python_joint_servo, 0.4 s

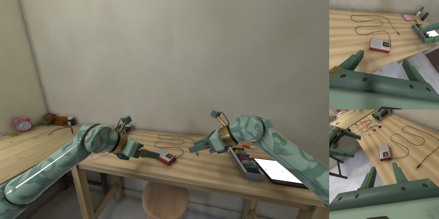R joints 98 31 -49 88 -119 81 -33, 720 -71 128, 38 71 -60, 86 -51 -7, 46. L joints 88 40 -43 108 -139 81 -4, 698 128 110, 60 -54 -59, -61 -79 10, 110. Torso joints 62. Camera 306 10 386, 96 11 -24, 11 -99 0
right.servo_j([1.707, 0.541, -0.847, 1.544, -2.073, 1.411, -0.570])
right.gripper.move(0.046)
left.servo_j([1.539, 0.705, -0.757, 1.891, -2.422, 1.422, -0.063])
left.gripper.move(0.110)
torso.move(0.062)

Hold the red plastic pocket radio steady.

right.servo_j([1.753, 0.358, -0.970, 1.321, -2.177, 1.355, -0.591])
right.gripper.move(0.040)
left.servo_j([1.578, 0.572, -0.887, 1.744, -2.605, 1.404, -0.022])
